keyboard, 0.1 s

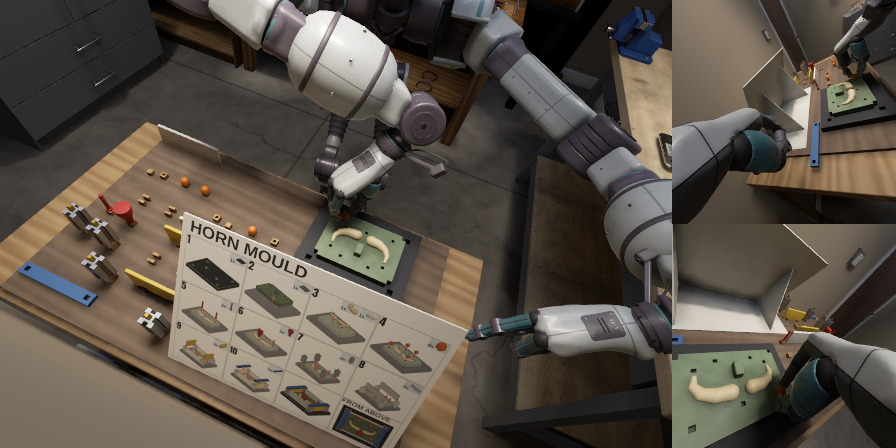R 99 607 444, -4 100 -1, -92 -4 -38, 3, tips 21 42 153, 24 75 154, 9 56 79. L 372 541 148, -14 99 0, 98 14 10, 0, tips 44 -96 117, 40 -136 150, 8 -50 80. Base. Camera 1494, 11 82 56, 99 -13 0

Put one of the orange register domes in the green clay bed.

R> f1 x3
